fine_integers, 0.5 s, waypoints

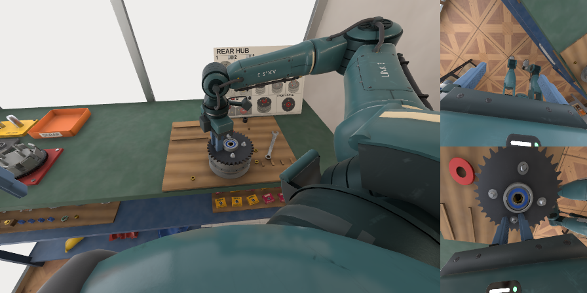R 387 -266 109, 0 0 -100, -98 18 0, 22. L 377 177 261, 0 0 -100, 0 -100 0, 110. Base. Head -38 47. Camera 92 -49 484, 54 -42 -73, -61 -79 0
38703,-26561,10867,-20116,24119,-26,2152,37741,17679,26096,31414,28,1,11000,0,0,0,-6620,8136

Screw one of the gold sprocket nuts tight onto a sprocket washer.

38620,-24160,13347,-19951,24254,-24,2152,37742,17676,26095,31414,26,2,11000,-22,1,0,-6593,8132
